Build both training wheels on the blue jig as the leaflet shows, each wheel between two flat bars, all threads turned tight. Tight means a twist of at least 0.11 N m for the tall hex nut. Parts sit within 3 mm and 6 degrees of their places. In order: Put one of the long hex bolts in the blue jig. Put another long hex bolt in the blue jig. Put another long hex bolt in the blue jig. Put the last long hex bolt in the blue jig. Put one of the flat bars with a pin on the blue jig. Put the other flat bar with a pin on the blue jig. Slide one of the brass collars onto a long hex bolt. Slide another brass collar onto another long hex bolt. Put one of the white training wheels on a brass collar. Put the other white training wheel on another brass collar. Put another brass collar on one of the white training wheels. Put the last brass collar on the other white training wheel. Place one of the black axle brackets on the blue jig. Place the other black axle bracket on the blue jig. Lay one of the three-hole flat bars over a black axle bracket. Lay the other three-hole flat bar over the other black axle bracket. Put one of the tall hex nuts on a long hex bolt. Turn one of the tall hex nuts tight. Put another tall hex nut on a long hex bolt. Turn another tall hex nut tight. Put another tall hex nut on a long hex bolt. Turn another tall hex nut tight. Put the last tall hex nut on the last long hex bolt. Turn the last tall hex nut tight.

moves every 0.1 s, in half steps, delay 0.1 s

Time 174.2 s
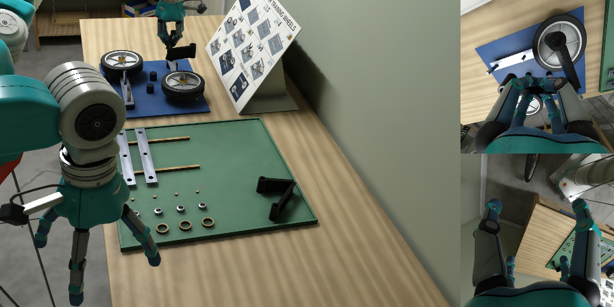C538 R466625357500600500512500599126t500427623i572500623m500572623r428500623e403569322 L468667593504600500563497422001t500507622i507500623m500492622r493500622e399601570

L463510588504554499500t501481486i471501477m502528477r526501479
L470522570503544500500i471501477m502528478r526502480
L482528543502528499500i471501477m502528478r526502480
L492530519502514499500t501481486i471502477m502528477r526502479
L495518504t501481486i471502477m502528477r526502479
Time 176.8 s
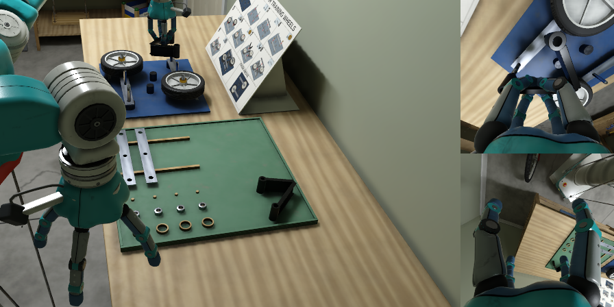C538 R466625357500600500512500599126t500427623i572500623m500572623r428500623e403569322 L461677611504600496528495404001t500507622i507500623m500492622r493500622e403605570

L500506500t501480486i471502477m503528477r526502480
L498504501t501480486i471502477m503528477r526502480
L498506501t501480486i471502477m503528477r526502480
L499506498t501480486i471502477m503528477r526502480
L499506498t501480485i471502476m503528477r526502480
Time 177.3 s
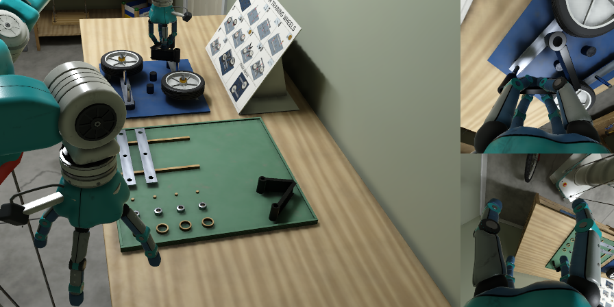C538 R466625357500600500512500599126t500427623i572500623m500572623r428500623e403569322 L462680611504600495528494404001t500507622i507500623m500492622r492500622e405606571

L497506500t501480485i471502476m503528477r526502480
L498504501t501480486i471502477m503528477r526502481
Lt501480486i471502477m503528477r525502481
Lt501480486i471502477m503528477r526502481
Lt501480486i471502477m503528477r526502481
Lt501480486i471502477m503528477r526502481
L497504500t501480485i471502476m503528477r525502480
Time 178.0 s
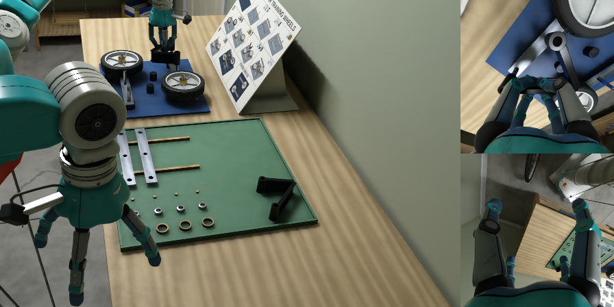C538 R466626357500600500512500599126t500427623i572500623m500572623r428500623e403569322 L462682611504600495528494404001t500507622i507500623m500492622r493500622e405607571

L497518500t501480485i471502477m503528477r525502480
L497530500t501480485i471502477m503528477r525502480
L498534501t501480486i471502477m503528477r525502481
L499530498t501481486i471502477m503528477r525502481
L497522500t501481486i471502477m503528477r525502481
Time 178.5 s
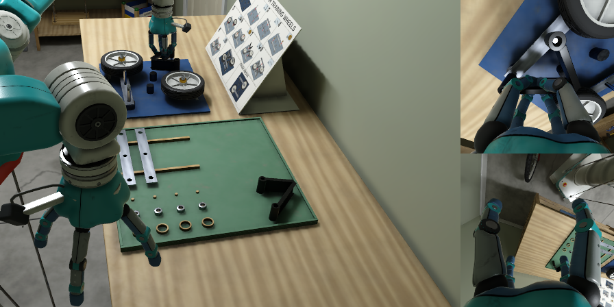C538 R466626357500600500512500599126t500427623i572500623m500572623r428500623e403569322 L462689611504600495528494404001t500507622i507500623m500492622r493500622e407609571

L497512500t501480485i471502477m503528477r525502481
Lt501480486i471502477m503528477r525502481
Lt501481486i471502477m503528477r525502481
L500498500498500501500t501481486i471502477m503528477r525502481
Lt501481486i471502477m503528477r525502481
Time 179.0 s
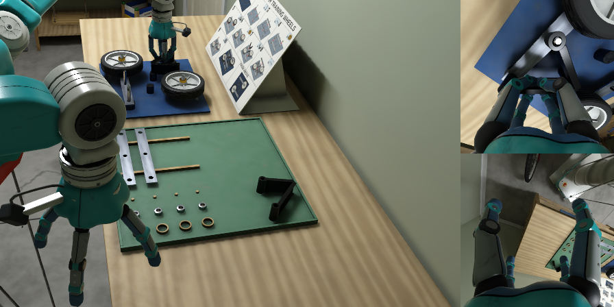C538 R466626357500600500512500599126t500427623i572500623m500572623r428500623e403569322 L461692611504600495528494404001t500507622i507500623m500492622r493500622e408610571

Lt501480485i471502477m503528477r525502481
Lt501480485i471502477m503528477r525502481
L497500500t501489494i484501490m502515490r514501492
Lt500501500i499500500m500501500r501500500
Lt500502500i501500500m500499500r499500500
Lt500503500i502500500m500497500r497500500
Lt500503499i503500499m500496499r496500499
Lt500508500i509500499m500491500r491500500
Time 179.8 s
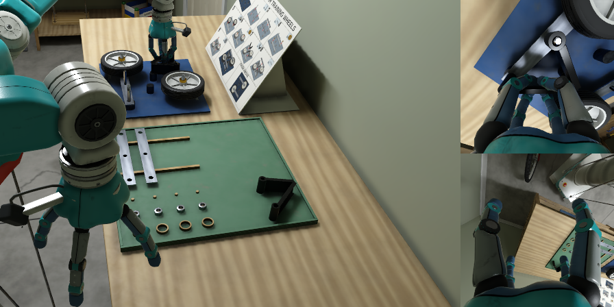C538 R466626357500600500512500599126t500427623i572500623m500572623r428500623e403569322 L461692611504600495528494404006t500510623i509500623m500491623r491500623e408611571

Lt500515500i517500499m500484500r484500500
Lt500512501m500488501r488500501
Li509500501
Li502500501
hold
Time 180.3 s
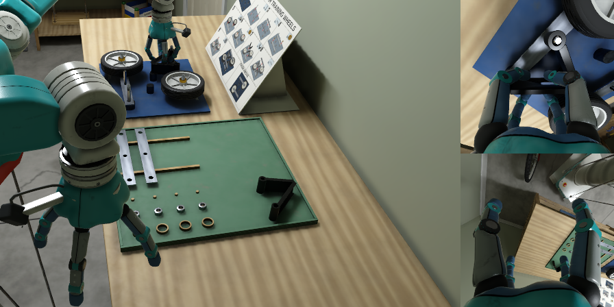C538 R466625357500600500512500599126t500427623i572500623m500572623r428500623e403569322 L461692611503600494528494404033t500524623i524500622m500477623r477500623e408611571

L500498500
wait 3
L498478501
L500458500
L502442493500498500500
L510436483500494500500
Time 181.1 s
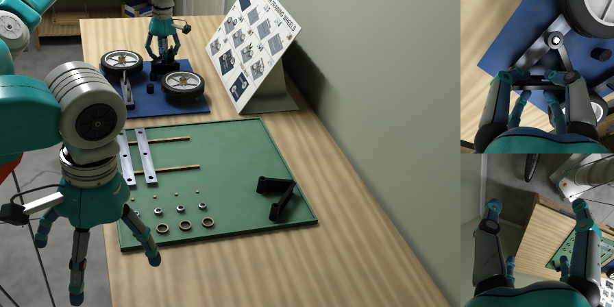C538 R466625357500600500512500599126t500427623i572500623m500572623r428500623e403569322 L462688611503600495528494404035t500524623i524500623m500476623r476500623e407609571

L522444459499486498500
L535458436499480498500
L546472418499476498500
L551484412498472497500
L552494409498472497500
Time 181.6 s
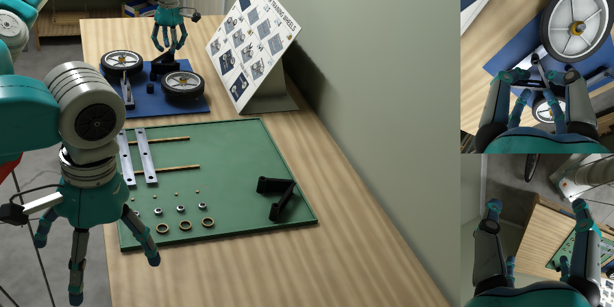C538 R466625357500600500512500599126t500427623i572500623m500572623r428500623e403569322 L469676598505600495541493409035t500524623i524500623m500476623r476500623e403604570

L553496408498472497500
L553498408499470498500
L552498409498470497500
L552498406498472497500
L552498409498472497500
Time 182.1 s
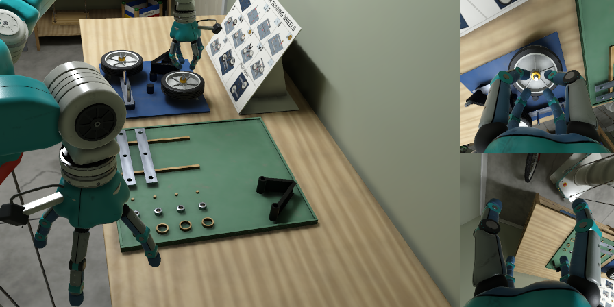C538 R466626357500600500512500599126t500427623i572500623m500572623r428500623e403569322 L483675573509599495563490423035t500524623i524500623m500476623r476500623e408605569

L552498409496470498500
L552498409496470498500e552514483
L552498409498472497500
L552496406496472495500
L549498408496470498500
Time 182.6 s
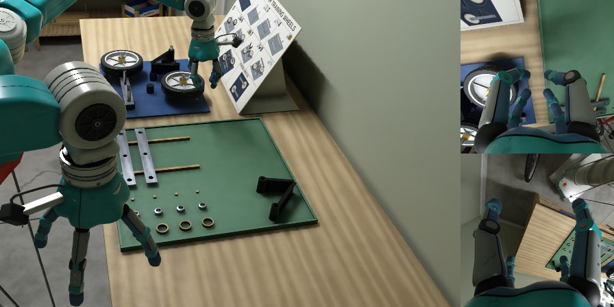C538 R466626357500600500512500599126t500427623i572500623m500572623r428500623e403569322 L498675549512599495581487442035t500524623i524500623m500476623r476500623e421610566

L552498409496470498500
L552498409495472496500
L553498408495472496500
L552498409496472498500
L551498407496472498500
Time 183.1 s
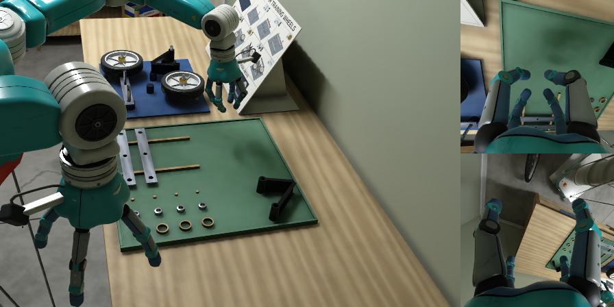C538 R466626357500600500512500599126t500427623i572500623m500572623r428500623e403569322 L512675524516599495593483466035t500524623i524500623m500476623r476500623e437615556

L551498407495472496500
L550498410495472496500e555504434
L550496410495472496500e555504426
L552496409495472496500
L551498407495472496500
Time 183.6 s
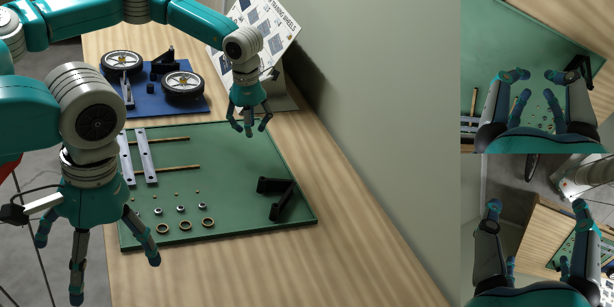C538 R466626357500600500512500599126t500427623i572500623m500572623r428500623e403569322 L526675499519598495598481492035t500524623i524500623m500476623r476500623e453617539

L550500410495472496500
L550504410495472496500
L549512411495474496500
L543524420495476496500
L535534436495480496500
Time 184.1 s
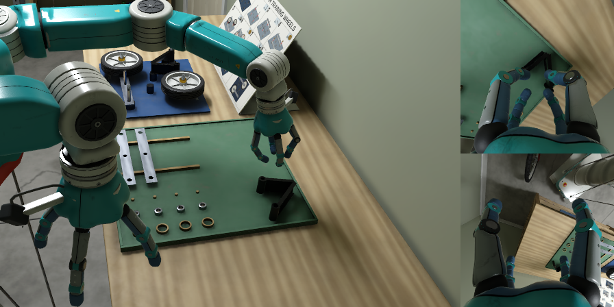C538 R466626357500600500512500599126t500427623i572500623m500572623r428500623e403569322 L540677475522597495596479518035t500524623i524500623m500476623r476500623e465622512

L520538463498488497500
L508536484
L503520498
hold
hold
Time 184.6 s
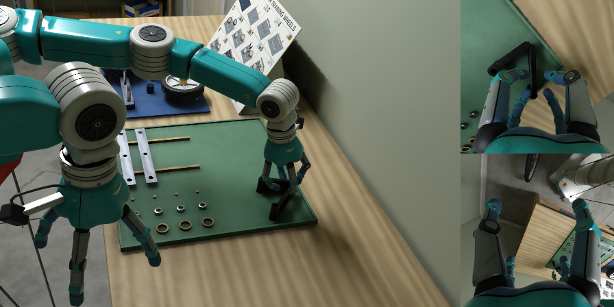C538 R466626357500600500512500599126t500427623i572500623m500572623r428500623e403569322 L545686465524597495594478528035t500524623i524500623m500476623r476500623e466628497

hold
hold
hold
hold
L497512500500498500500
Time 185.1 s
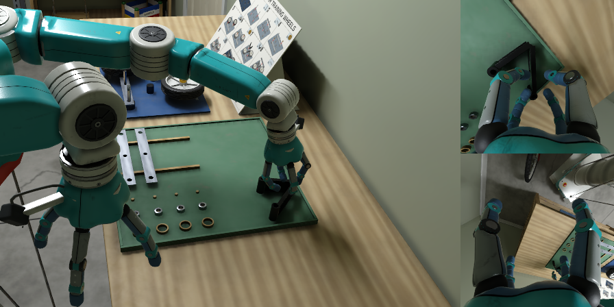C538 R466626357500600500512500599126t500427623i572500623m500572623r428500623e403569322 L545686465524597496594478528035t500524623i524500623m500476623r476500623e466628497

L496528501
L496538501
L498536501
L498528501
L497518500
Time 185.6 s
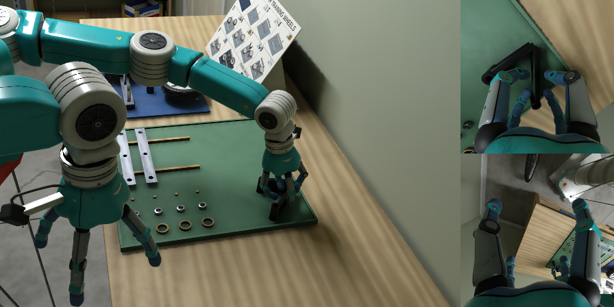C538 R466626357500600500512500599126t500427623i572500623m500572623r428500623e403569322 L545694466524597496593478529035t500524623i524500623m500476623r476500623e466632496

L497508500
hold
hold
Lt500496500i496500500m500503500r504500500
Lt500495500i495500500m500504500
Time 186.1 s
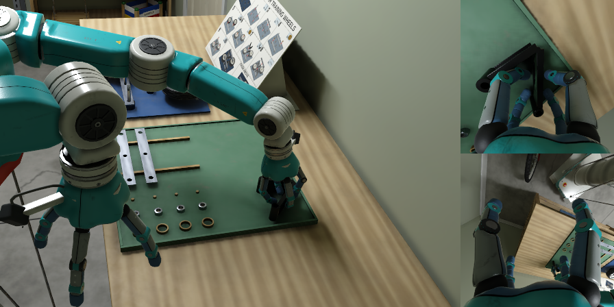C538 R466626357500600500512500599126t500427623i572500623m500572623r428500623e403569322 L545697466524597496593478529035t500524623i524500623m500476623r476500623e466634495

Lt500495500i495500500m500504500r505500500
Lt500495500i495500500m500504500r505500500
Lt500495500i495500500m500504500r505500500
Lt500495500i495500500m500504500r505500500
Lt500499500i495500500m500505500r505500500
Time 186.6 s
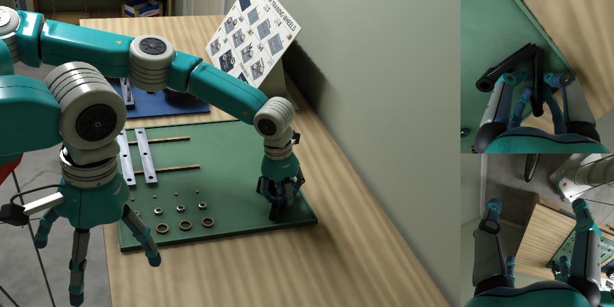C538 R466626357500600500512500599126t500427623i572500623m500572623r428500623e403569322 L545697465524597496593478529023t500517623i517500623m500481623r482500623e466634495

Lt500501500i495500500m500505500r505500500
Li494500500m500505500r505500500
Li496500500m500505500r505500500
Li500500499m500505500r506500500
Lt500494497i491500495m500507496r507500496
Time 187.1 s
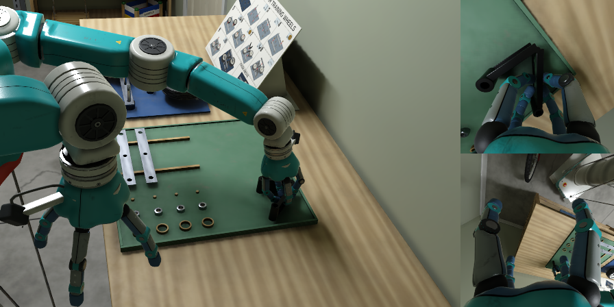C538 R466626357500600500512500599126t500427623i572500623m500572623r428500623e403569322 L545697465524597496593478529017t500517624i512500624m500487623r488500624e466634495

Lt500486493i480500488m500518489r519500488
Lt500480488i472500480m500526480r527500479
Lt500486493i479500486m500520486r520500486
Lt500488493i478500485m500522485r521500485
Lt500488493i476500483m500524482r523500483
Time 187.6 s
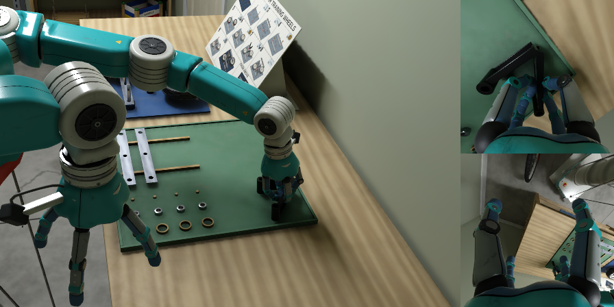C538 R466625357500600500512500599126t500427623i572500623m500572623r428500623e403569322 L545696466523597496593479529005t500510620i508500621m500491621r493500621e466634495

Lt500486491i474499480m500526480r525499480
hold
L502498499t500487492i474499481r525499481
L502488499i474499481r525499481
L502476499i474499481r524499481
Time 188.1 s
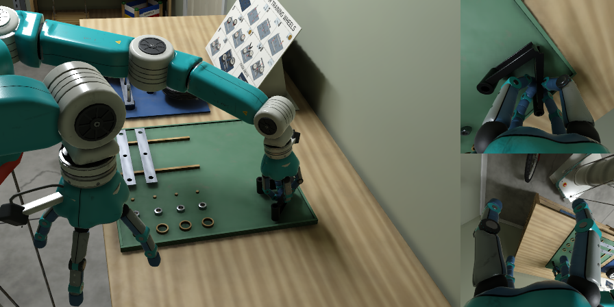C538 R466625357500600500512500599126t500427623i572500623m500572623r428500623e403569322 L545696466523597496593479529004t500509620i507500621m500491621r493500621e466634494

L500464500t500491494i477498484m500523483r521498485
L498456501t500495497i482498489m500518488r517498489
L498438501499498498500t500494496i478498485m500520486r520498487
L497424502t500491495i476498482m499523483r524498482
L492422509t500489493i473498479m499525480r526498479
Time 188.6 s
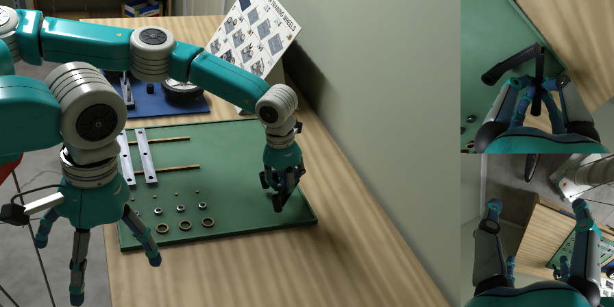C538 R466626357500600500512500599126t500427623i572500623m500572623r428500623e403569322 L545688465524597496593478529003t500508620i507500621m500492621r492500621e466629498

L482432519500500503500i473497479m499525480r526497479
L461442542i473497479m499525480r525497480
L441452561501500504500i473497479m499525480r525497481
L429466575502500506500i473497479m499525480r525497481
L424474579500500507500t500490493i473497478m499525479r525497480
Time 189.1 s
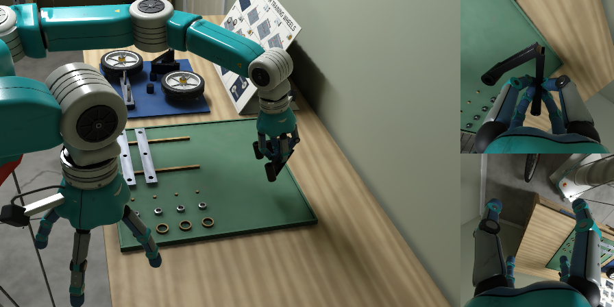C538 R466626357500600500512500599126t500427623i572500623m500572623r428500623e403569322 L538672473522597496593480529002t500508620i507500621m500492621r492500621e464618514

L423482577500500507500i473497478m499525479r525497480
L423486580500500507500i473497478m499526479r525496480
L423490580502500509500i473496478m499526479r525496480
L421490581502500509500t500491494i473496478m499526479r525496480
L423492580500500507500i473496478m499526479r525496480
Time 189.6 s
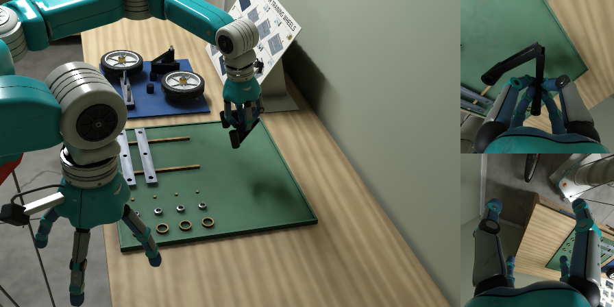C538 R466626357500600500512500599126t500427623i572500623m500572623r428500623e403569322 L518668495517599497594485529002t500508619i507500621m500492621r492500621e451613541

L423494580500500507500i473496478m499526479r525496480
L424496579502500509500i473496478m499526478r525496480
L424496579502500509500i473496478m499526478r525496480
L424496579500500507500i473496477m499526478r525496480
L423496580502500506500i473496477m499526478r525495480
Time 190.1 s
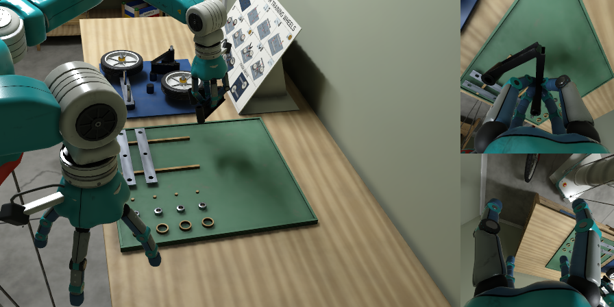C538 R466626357500600500512500599126t500427623i572500623m500572623r428500623e403569322 L498667516510599497595491529002t500508620i507500621m500492621r492500621e433609559

L423494580502500506500t500491495i473496478m499527478r525495480
L424494579500500507500i473495478m498526478r525495480
L424494579502500509500i473495478m498526478r525495480
L424496579502500509500i473495477m498526478r525495480
L424496579502500506500i473495478m498526478r525495480
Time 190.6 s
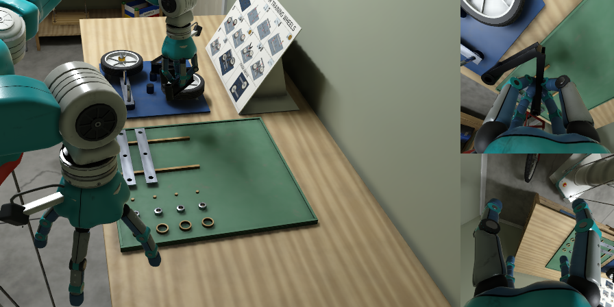C538 R466626357500600500512500599126t500427623i572500623m500572623r428500623e403569322 L478667538505600498596496529002t500508620i507500621m500492621r492500621e410604568

L424496579502500506500t499492495i473495478m498527478r525495480
L424496579500502507500i473495478m498526478r525495480e424482502
L426498578500500507500i473495478m498526478r525495480e427488499
L433508570502500506500i473495478m498526479r525494480
L443522557502500506500t499492495i473495478m498526479r525494480
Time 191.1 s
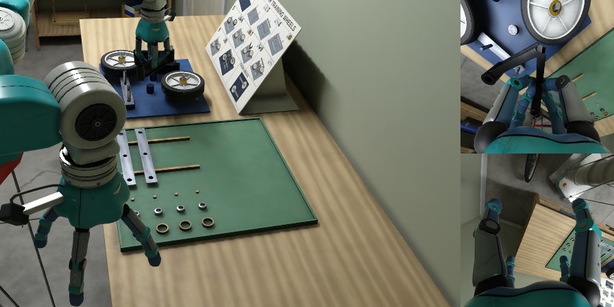C538 R466625357500600500512500599126t500427623i572500623m500572623r428500623e403569322 L458668559499600499596502529002t500508620i507500621m500492621r492500621e388598570

L465530536t499492495i473495477m498526478r525494480
L485530516t499492495i473494478m498526478r525494480
L495518504i473494478m498526478r525494480
Lt499493495i473494478m498526478r525494480
Lt499493495i473494477m498526478r525494479
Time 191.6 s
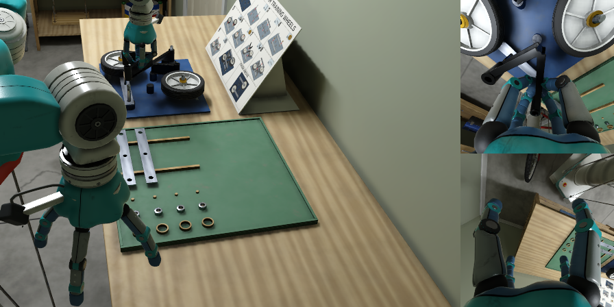C538 R466626357500600500512500599126t500427623i572500623m500572623r428500623e403569322 L449675568496600499596504529002t500508620i507500621m500492621r492500621e383597569

L500496500i473494478m498526479r525494480
Lt499493496i473494478m498526479r525494480
Lt499493496i473494478m498526479r525494480
Lt499493496i473494477m498526478r525493480
Lt499493496i474494478m498526479r525493480
Lt499493496i474494478m497526479r525493480
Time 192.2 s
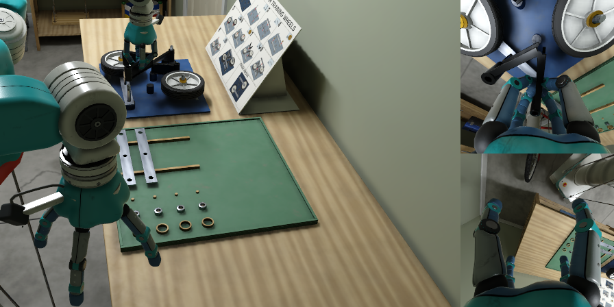C538 R466625357500600500512500599126t500427623i572500623m500572623r428500623e403569322 L450675568496600499596504529003t500508620i507500621m500492621r492500621e383597569

Lt499493496i474494478m497526479r525493480
L497498500501500502500t499493496i474493478m497526479r525493480
L497504502502496503500i474493478m497526479r525493480
L496512505504494505500i474493478m497526479r525493480
L498514507502494503500t499494497i474493478m497526479r525493480
L498510504501496502500t499494497i474493478m497526479r525493480
L498506501t499494497i474493478m497526479r525493480
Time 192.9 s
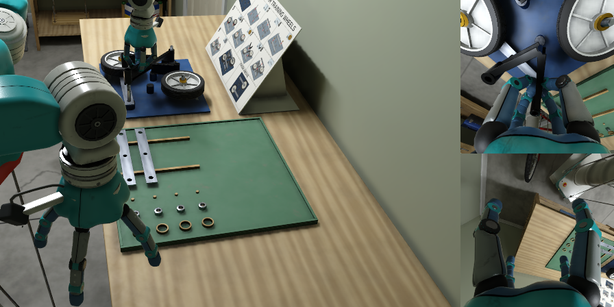C538 R466626357500600500512500599126t500427623i572500623m500572623r428500623e403569322 L449678568494600501594506532003t500508620i507500621m500492621r492500621e385597569

L500506500i474493478m497526479r525493480
L500506500t499494497i474493478m497526479r525492480
L497506500t499494497i474493478m497526479r525492480
L497508500t499494497i474493478m497526479r525492480
L497506500t499494496i474493478m497526478r525492480
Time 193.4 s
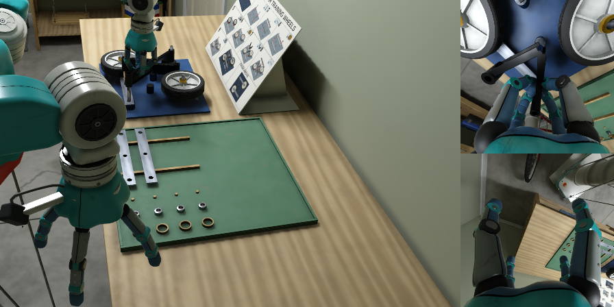C538 R466626357500600500512500599126t500427623i572500623m500572623r428500623e403569322 L449681569494600501594506533003t500508620i507500621m500492621r492500621e387597569

L500502500t499494496i474492478m497526478r525492480
Lt499494496i474492478m497526478r525492480
Lt499495497i474492478m497526479r525492480
Lt499495497i474492478m497526478r525492480
L497498500t499495497i474492478m497526478r525492480
L497510500t499495497i474492478m497526478r525492480
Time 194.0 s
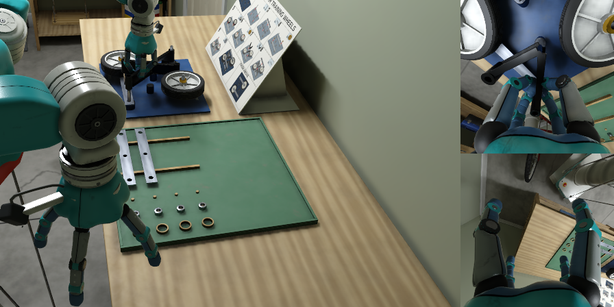C538 R466625357500600500512500599126t500427623i572500623m500572623r428500623e403569322 L449683569494600501594506533003t500509620i507500621m500492621r492500621e387598570

L498524501t499495497i474492478m496526479r525492480
L500534500t499495497i474492478m496526478r525491480
L498536501t499495497i474492478m496526478r525491480
L498526501t499495497i474492478m496526478r525491479
L497516500t499495497i474492478m496526478r525491480
